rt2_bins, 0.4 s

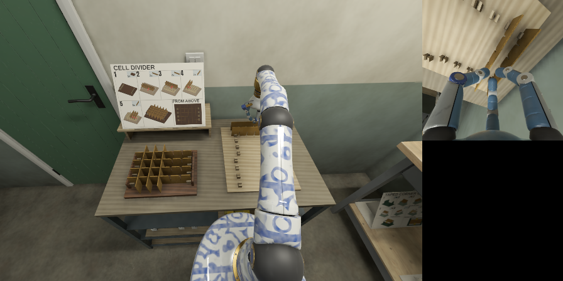R 687 -117 137, -1 0 -100, 100 -2 -1, 12, tips 0 -15 146, 12 7 146, -12 7 146. Base. Head -3 49. Camera 18 147 741, 66 -3 -75, -5 -100 0

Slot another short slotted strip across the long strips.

0 129 128 126 128 128 128 233 128 128 128 128 128 128 128 128 128 128 128 128 128 128
